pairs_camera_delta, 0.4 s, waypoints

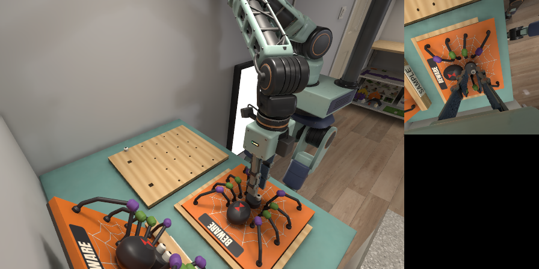R 139 125 545, -1 82 57, 75 -37 55, 24. Camera 486, 2 -82 -57

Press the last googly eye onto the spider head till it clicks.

position x=-76 y=-47 z=+17 rotation rx=-0.1 ry=-0.1 rz=-0.4
